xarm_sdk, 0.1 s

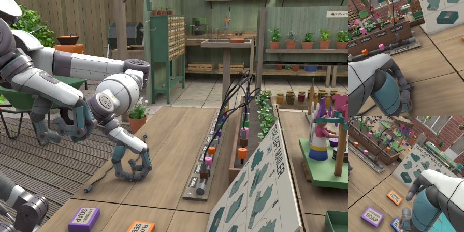R 657 -401 236, 1 0 -100, 98 19 0, 9, tips 24 37 133, 26 79 135, 8 54 93. L 685 -93 0, 4 -22 -98, -98 -20 0, 1, tips 24 -42 134, 27 -72 136, 8 -54 93. Base. Camera 1051 -1026 499, -23 93 -28, 97 23 -1
right.set_servo_cartesian([657.3, -401.1, 236.0, 179.7, 0.1, 100.8])
right.set_gripper_position(65)
right.move_thumb(24.2, 37.1, 133.2)
right.move_index(26.1, 79.3, 135.4)
right.move_middle(8.4, 54.0, 92.6)
left.set_servo_cartesian([685.3, -93.4, 0.5, 179.8, -12.7, -78.2])
left.set_gripper_position(10)
left.move_thumb(24.2, -41.6, 133.8)
left.move_index(26.7, -72.3, 136.2)
left.move_middle(8.3, -54.3, 92.9)
base.move(0.0, 0.0, 0.0)

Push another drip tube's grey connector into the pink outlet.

right.set_gripper_position(69)
right.move_thumb(24.2, 36.5, 132.7)
right.move_index(25.9, 79.8, 135.3)
right.move_middle(8.5, 54.4, 91.9)
left.set_servo_cartesian([685.2, -93.4, 0.0, 179.7, -12.7, -78.2])
left.set_gripper_position(0)
left.move_thumb(24.7, -44.5, 131.5)
left.move_index(26.9, -69.4, 133.8)
left.move_middle(8.3, -54.3, 90.9)
